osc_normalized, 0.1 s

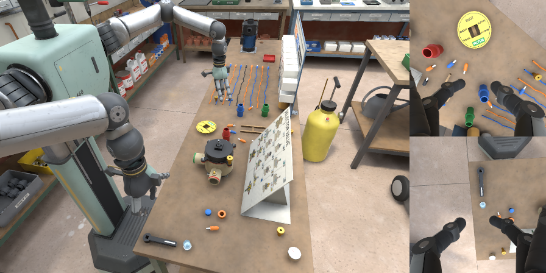R 453 -299 292, 1 0 -100, -1 100 0, 36, tips 0 -28 145, 23 99 133, 0 26 147, -23 101 131. L 514 465 221, 0 -1 -100, -49 87 -1, 39, tips 0 30 145, 23 -100 131, 0 -27 147, -23 -103 129. Base. Camera 722 -619 857, -21 73 -65, 97 23 -5

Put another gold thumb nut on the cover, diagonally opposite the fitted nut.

[0.000, 0.002, 0.000, 0.000, 0.000, 0.000, 0.43, 0.000, 0.000, 0.000, 0.000, 0.000, 0.000, 0.000, 0.000, 0.000, 0.000, 0.000, 0.000, -0.036, 0.131, -0.061, -0.010, -0.002, 0.102, 0.37, 0.000, 0.000, 0.000, 0.000, 0.000, 0.000, 0.000, 0.000, 0.000, 0.000, 0.000, 0.000, 0.000, 0.000, 0.000]
